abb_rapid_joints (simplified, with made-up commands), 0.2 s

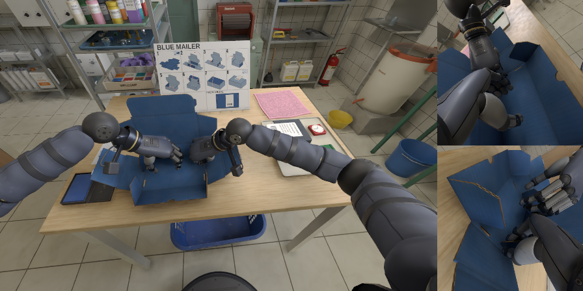R joints 57 28 -69 100 65 -56 -37, 521 21 20, 36 3 -93, -7 100 1, 0, tips 16 39 124, 21 52 126, 5 51 125, -13 50 121, -28 49 109. L joints 55 51 -58 112 85 -66 -30, 471 134 64, 7 1 -100, -18 98 0, 51, tips 16 -13 124, 21 -80 126, 4 -78 125, -12 -79 122, -28 -81 109. Torso joints 674. Base. Camera 126 -6 535, 67 -5 -74, -8 -100 0
T_ROB_R: MoveAbsJ [57.2,27.5,-69.0,100.1,65.1,-56.3,-36.6], v10, fine, tool0;
T_ROB_R: g_MoveTo 0.0;
T_ROB_R: Set_thumb [16.2,39.3,124.2];
T_ROB_R: Set_index [20.6,52.2,125.7];
T_ROB_R: Set_middle [4.6,51.2,124.9];
T_ROB_R: Set_ring [-12.6,49.9,121.2];
T_ROB_R: Set_little [-27.6,48.5,109.2];
T_ROB_L: MoveAbsJ [54.6,50.8,-57.5,112.0,85.2,-66.3,-29.7], v10, fine, tool0;
T_ROB_L: g_MoveTo 50.9;
T_ROB_L: Set_thumb [15.8,-13.5,124.3];
T_ROB_L: Set_index [20.7,-80.3,125.7];
T_ROB_L: Set_middle [4.1,-78.4,125.2];
T_ROB_L: Set_ring [-12.4,-78.7,121.7];
T_ROB_L: Set_little [-27.7,-80.9,109.1];
Set_torso [674.2];
Set_base [0.0,0.0,0.0];

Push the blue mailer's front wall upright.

T_ROB_R: MoveAbsJ [56.6,27.3,-69.5,98.5,65.1,-55.8,-37.6], v40, fine, tool0;
T_ROB_R: g_MoveTo 0.4;
T_ROB_R: Set_thumb [16.6,55.3,118.2];
T_ROB_R: Set_index [19.9,41.0,121.1];
T_ROB_R: Set_middle [4.8,48.1,123.8];
T_ROB_R: Set_ring [-12.3,48.3,120.5];
T_ROB_R: Set_little [-27.4,48.4,108.9];
T_ROB_L: MoveAbsJ [51.7,51.6,-55.4,121.0,70.9,-66.7,-1.0], v200, fine, tool0;
T_ROB_L: g_MoveTo 48.5;
T_ROB_L: Set_thumb [15.5,-14.5,124.2];
T_ROB_L: Set_index [20.7,-78.3,125.7];
T_ROB_L: Set_middle [4.1,-78.5,125.2];
T_ROB_L: Set_ring [-12.3,-78.9,121.7];
T_ROB_L: Set_little [-27.6,-81.1,109.0];
Set_torso [675.1];
Set_base [-0.1,0.0,0.0];
